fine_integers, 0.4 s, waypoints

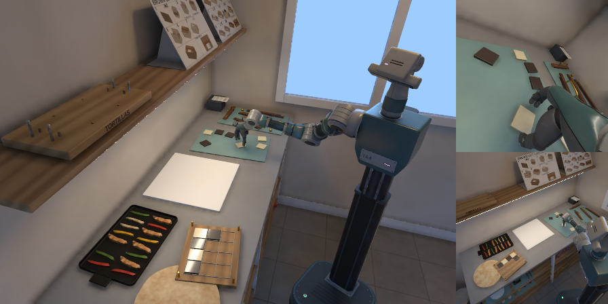R -30 -766 43, 0 1 -100, -40 -92 -1, 63, tips 15 8 124, 24 86 125, 6 86 126, -10 40 66, -22 39 59. Base. Camera 1265 270 1009, -64 -56 -53, -67 74 3
-3031,-76562,4271,-30710,6328,-57,6267,1520,819,12394,2356,8591,12530,601,8583,12565,-1019,4015,6624,-2166,3893,5936,0,0,0

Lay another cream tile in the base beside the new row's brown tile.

-2890,-76460,2166,-30723,6195,-65,6258,1514,849,12393,2351,8578,12530,596,8564,12563,-1028,4010,6590,-2080,3871,5855,3,0,-2
